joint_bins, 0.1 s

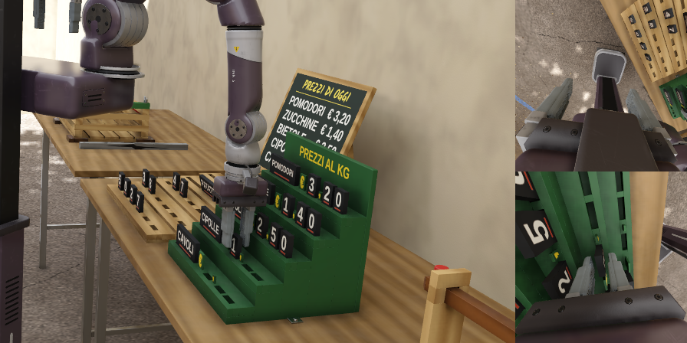R joints 94 33 58 82 0 7 -138, 40 -501 102, 0 0 -100, -70 71 0, 28. L joints -9 -5 5 126 0 53 9, 317 146 455, 0 0 -100, 0 -100 0, 94. Torso joints 874. Base. Camera -1201 -1001 545, 91 34 -22, 37 -92 9

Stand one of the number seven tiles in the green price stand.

128 125 128 130 128 129 128 75 128 128 128 128 128 128 128 255 128 128 128 128
